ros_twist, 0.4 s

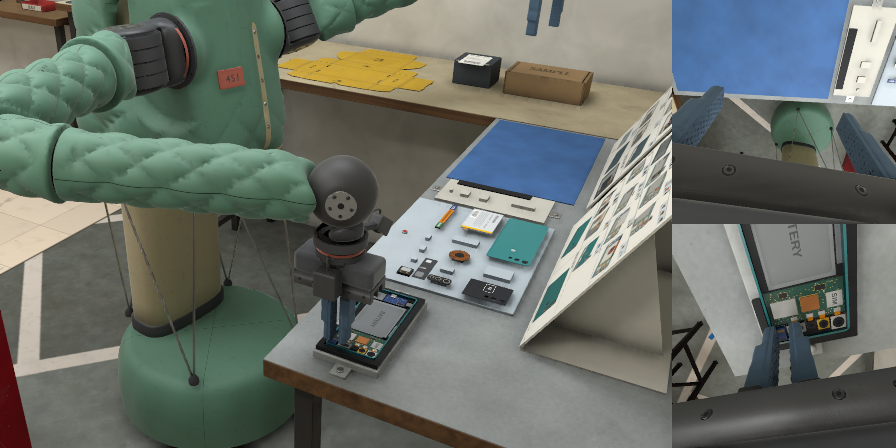R 769 -475 36, 0 0 -100, 99 17 0, 11. L 694 314 317, 0 0 -100, 0 -100 0, 110. Camera 1212 -1103 600, -52 72 -46, 80 60 3

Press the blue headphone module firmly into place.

right_twist: {linear: {x: 0.003, y: 0.004, z: -0.020}, angular: {x: 0.00, y: 0.00, z: 0.00}}
right_gripper: {position: 0.000}
left_twist: {linear: {x: -0.001, y: 0.001, z: 0.000}, angular: {x: 0.00, y: 0.00, z: 0.00}}
left_gripper: {position: 0.110}
